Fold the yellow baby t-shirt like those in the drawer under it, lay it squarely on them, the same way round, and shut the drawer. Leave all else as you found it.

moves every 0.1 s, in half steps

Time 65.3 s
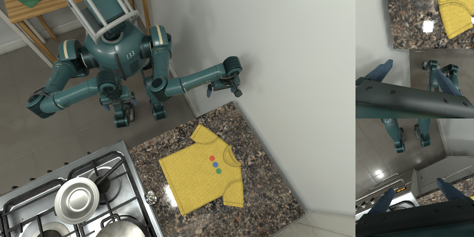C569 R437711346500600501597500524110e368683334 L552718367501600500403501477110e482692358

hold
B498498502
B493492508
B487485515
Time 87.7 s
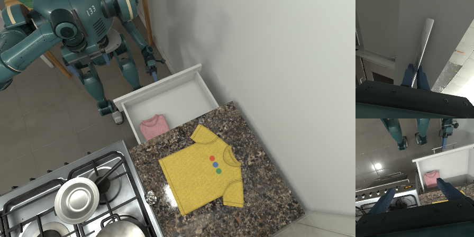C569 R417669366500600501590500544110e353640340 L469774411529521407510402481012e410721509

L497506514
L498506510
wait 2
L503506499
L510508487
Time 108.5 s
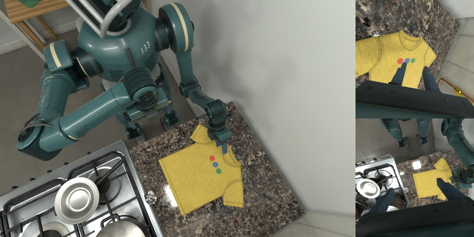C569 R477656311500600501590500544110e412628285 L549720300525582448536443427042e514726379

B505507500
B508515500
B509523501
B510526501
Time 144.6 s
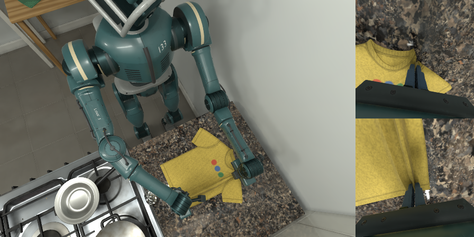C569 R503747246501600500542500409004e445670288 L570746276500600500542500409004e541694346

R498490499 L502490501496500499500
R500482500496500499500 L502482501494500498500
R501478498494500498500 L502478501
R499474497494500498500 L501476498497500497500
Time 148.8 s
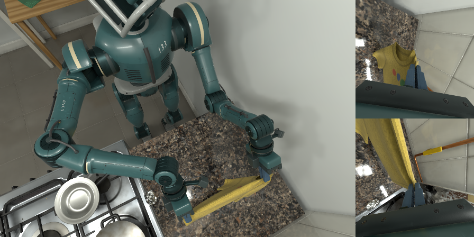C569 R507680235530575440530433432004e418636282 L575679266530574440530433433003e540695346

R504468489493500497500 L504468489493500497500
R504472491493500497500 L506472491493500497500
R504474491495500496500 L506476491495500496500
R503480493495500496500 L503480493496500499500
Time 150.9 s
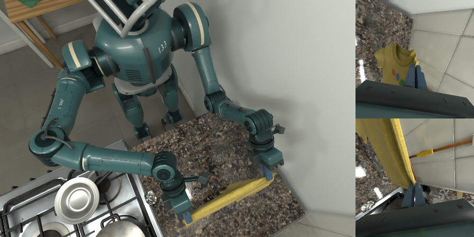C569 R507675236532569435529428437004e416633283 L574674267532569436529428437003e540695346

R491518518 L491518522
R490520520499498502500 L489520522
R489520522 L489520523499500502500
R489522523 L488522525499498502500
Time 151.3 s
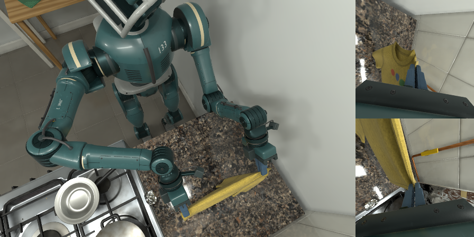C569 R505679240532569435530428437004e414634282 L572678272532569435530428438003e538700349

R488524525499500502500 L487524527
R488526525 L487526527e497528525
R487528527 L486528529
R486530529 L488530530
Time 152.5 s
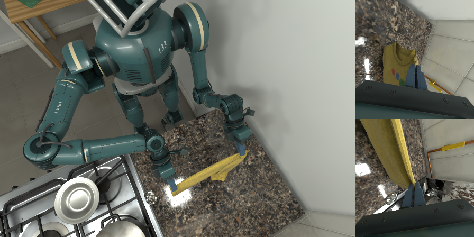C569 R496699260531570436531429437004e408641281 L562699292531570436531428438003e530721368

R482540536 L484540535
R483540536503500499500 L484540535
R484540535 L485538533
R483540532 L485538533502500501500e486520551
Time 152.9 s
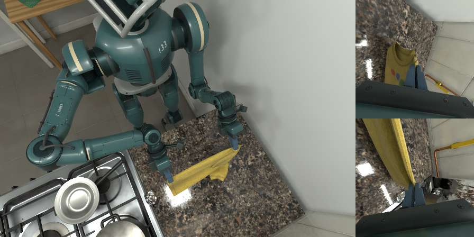C569 R492707267531571437531430436004e407645280 L559707299532570436531429437003e525726378

R483540532 L485540533e488518551
R485538533 L486538531
R486538531502500501500 L486538531502500501500
R486538531 L486536531
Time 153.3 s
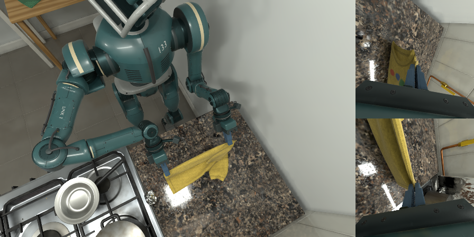C569 R488715274531571437531430436004e407650280 L555715305531571437531430436003e522730389

R486538531 L486536529
R486536531501500503500 L486536529502500501500
R486534529e512516498 L486536529
R487532527 L486534529
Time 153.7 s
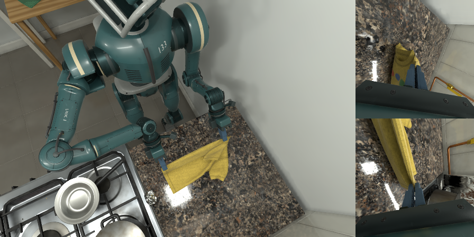C569 R485723280530572438532431435004e409655280 L552723312531572438531431435003e517732399

R487534527502500501500 L486532529
R487532527 L487530527502500501500
R487532527 L487530527
R488530525 L487530527
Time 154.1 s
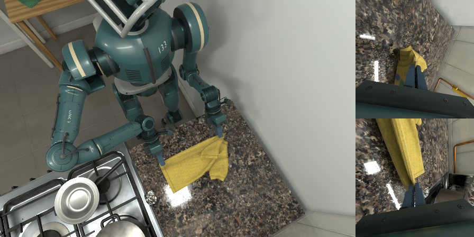C569 R482730286530573438532432435004e410660280 L549729318531573439532432434003e513733409

R488530525502500501500 L487528527e487494549
R488528525 L488528525e490492546
R489526523 L489526523501500503500e487492542
R489524522 L489526523e487492538
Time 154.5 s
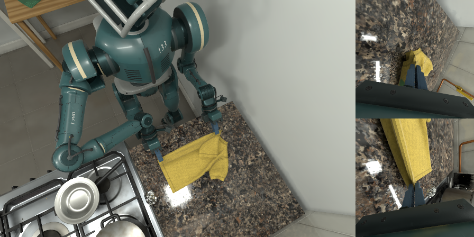C569 R480736291530573439532432434004e412665280 L547735323530573439532432434003e510731419

R489524522502500501500 L490524524e487492538
R489524522 L490522524e488492536
R492520520 L489520522e489490532
R493518519 L490520520502498501500
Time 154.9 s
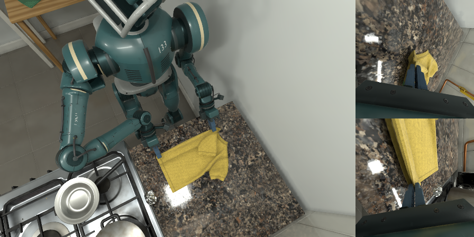C569 R478740296530574440533433433004e413669281 L544740328530574439533432434003e508730427

R492518514e513506501 L491518518
R493516512e515500500 L492514514
L496508509
R499504504
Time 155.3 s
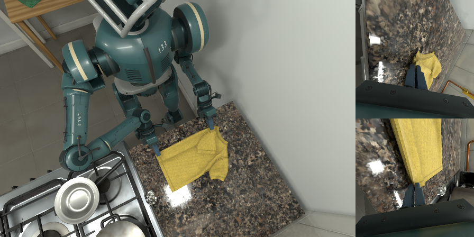C569 R476743299530574440533433434004e415670281 L543743331530574440533433434003e506728431

hold
hold
hold
R500500500502500501511 L500500500500502500514
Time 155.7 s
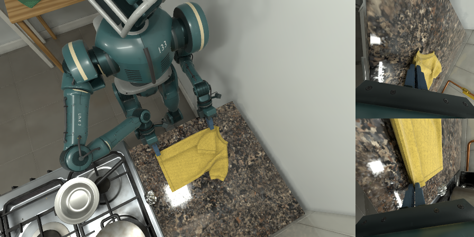C569 R476744299529574440533433433004e415670281 L543743331530574440533433434005e506728431

L500500500500500500512
hold
L500500500500500500500
R500498500
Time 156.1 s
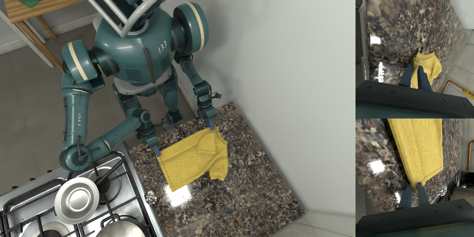C569 R476744299529575440533433433015e415670281 L543743331530574440533433434015e506728431

R499494504 L499496504
R496492509498500499500 L496492509
R493492512 L495492513
R493492512500500500507 L495492513500500500507
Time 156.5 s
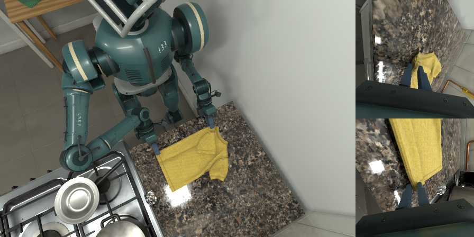C569 R475742301530574440533433433016e415670281 L542742333530574440533433434015e505728433

R496490511 L496490511
R496488511 L496488511
R496484509 L494486509
R499480504502500501500 L494482504502500501500
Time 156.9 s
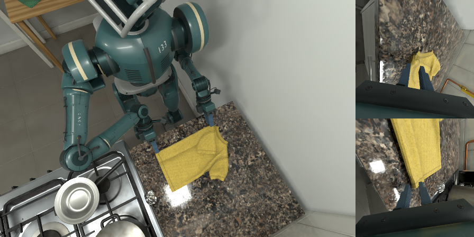C569 R475739303529574440533433433022e415670281 L541739335530574440533433433022e504727434

R501476496505500504500 L495476496506500502500
R503474493507500505500 L497474492507500503500e516514461
R504482495 L498482493e549510481
L499494497e580504504
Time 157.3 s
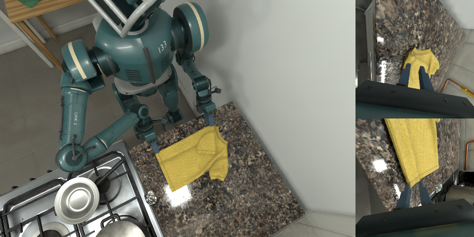C569 R475735302528577443534436431022e414665280 L540734334529577443534436431022e509729429

Le595498514
L498500499e598490513
Le596484508
Le594480503
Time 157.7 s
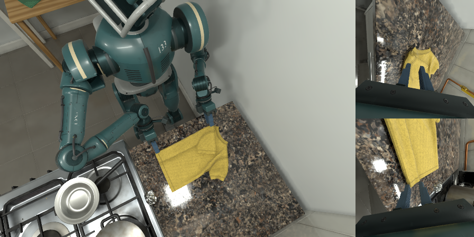C569 R475735302528577442534436431022e414665280 L540734334529577443534436431022e529727431

L498502499499502502500e593476498
Le591472493
L502502501499500502500
hold
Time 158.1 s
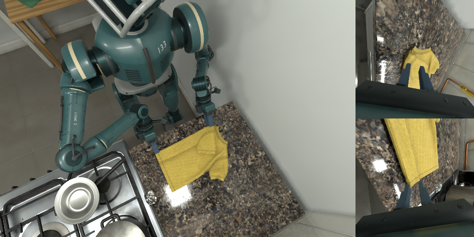C569 R475735301528577442534436431022e414665280 L540734334529577443535436431022e535726432

hold
hold
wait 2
Le473508498
Le447512498
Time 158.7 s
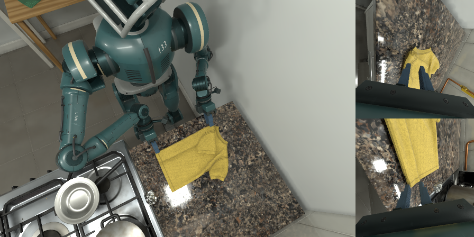C569 R475735302528577442534436431022e414666280 L540735334528577443535436431022e533727432

L502500501500498500500e434514498
Le441508496
hold
hold
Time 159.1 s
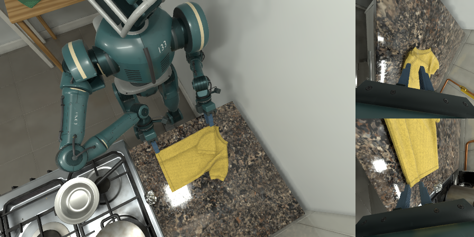C569 R475735302528577442534436431022e414665280 L540735334529577443535436432022e522728431

hold
hold
R508498486502500501508 L504498484502500501508
R514498469 L506498468504502501500
R521498457504500501500 L510498454504502501500
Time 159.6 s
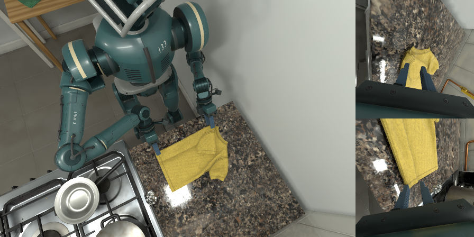C569 R477735299527577443534437431030e413664280 L541734331528578444535437431030e523730426

R523496453506500502500 L511498451504500501500
R524496449506500502500 L511496446504500501500
R526496446506500502500 L511496440506502502500
R527498444507500503500e494476498 L512498436507502503500
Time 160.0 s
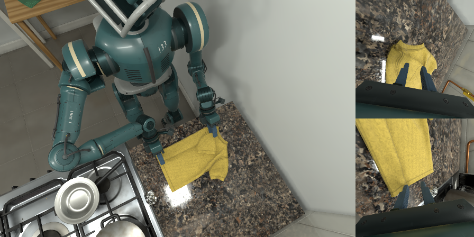C569 R482734288526580446535440428030e411660280 L543734319527580446535440428030e525732411

R526496446509498504500e498476499 L512498432509502504500
R524498449513498505500e498480499 L511500429513500505500
R523500453517500507500e503482499 L507500428516500509500
R519502458522500511500 L505504429522500511500
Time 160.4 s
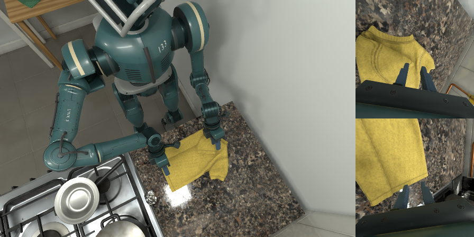C569 R487734278523585452538447424030e411656280 L546734306524585453537447424030e528729391

R518502464523500511500 L506504431523500511500
R516504470525500512500 L505504433525500512500
R513506473526500510500 L504506437525500512500
R511510477526500510500 L502510445525500512500
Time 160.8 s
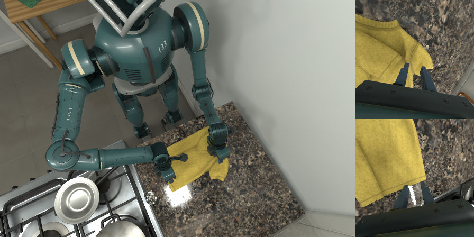C569 R491735270515594470542467415030e414654280 L547735290515594471542467415030e529721370

R511512478525500512500 L505512455523500511500
R510514480522500511500 L506512464520500510500
R510516480518500509500 L507514471518500509500
R509518482516500509500 L508516475517500507500
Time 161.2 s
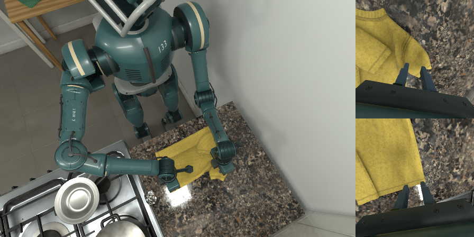C569 R493738266507599486543484411030e420657280 L548738282507599486544485411030e531712358

R509518482515500506500 L509516482515500506500
R507516483513500505500 L508514486513500505500
R506516485511500504500 L507514488510500506500
R507514488510500506500 L506512490509500506500
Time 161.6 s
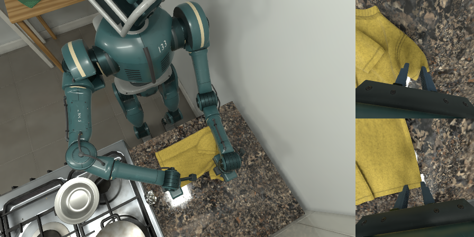C569 R495741263503600495544494410030e425660281 L550741279503600496544495410030e533705351

R504514491509500506500 L507510494507500503500
L503506497506502502500
R501502498
L500500500500500500500
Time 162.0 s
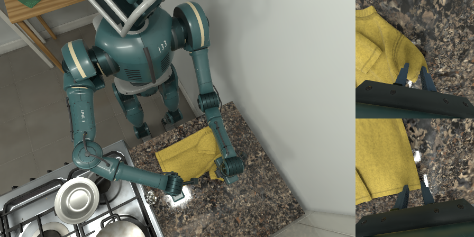C569 R495743261500600500544500410030e428662282 L551743278500600501543501410030e533702349

hold
hold
R499502502 L500502500
R499506504 L500504500
R496508505 L502506501
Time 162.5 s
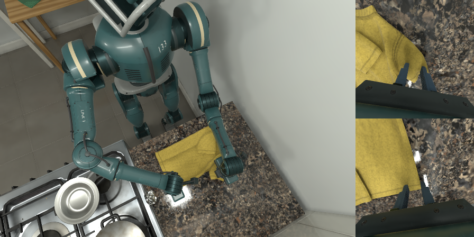C569 R495744261500600499544499410030e428663282 L551743278500600500544500410030e533702349

R497508503 L500508500
R499506502 L500508500
R499506502 L500508500
R500506500 L500506500
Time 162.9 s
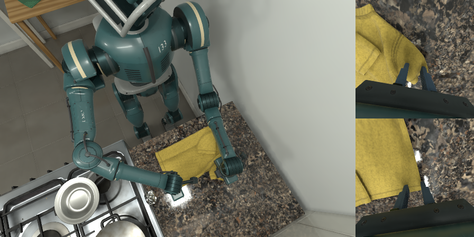C569 R495745262500600499544500410030e428663282 L551744278500600500544500410030e533703350

R500508500 L500506500
R500506500 L500506500
R500506500 L500508500
R501506498 L500508500
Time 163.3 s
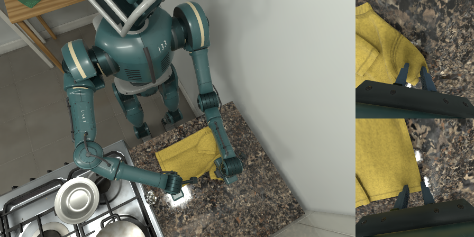C569 R495747262500600499544499410030e428664282 L551746278500600500544500410030e533703350

R500508500 L500506500
R500508500 L500506500
L500508500
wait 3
R500508500502500501497 L500508500500500500497
